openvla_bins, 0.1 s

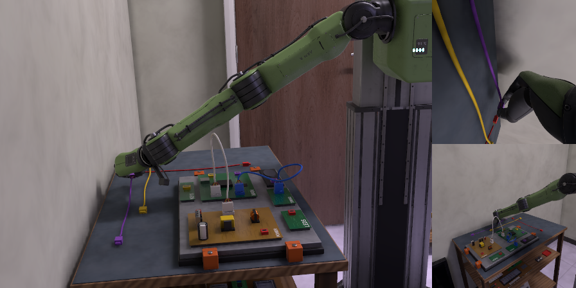R -249 91 1396, -3 29 96, -100 7 -6, 3, tips 15 34 124, 16 59 126, 7 45 63, -10 43 56. Base. Camera 1271, -5 -96 -27

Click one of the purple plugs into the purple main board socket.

127 120 126 128 128 128 0 128 128 128 128 128 128 128 128 128 128 128 128 128 128 128
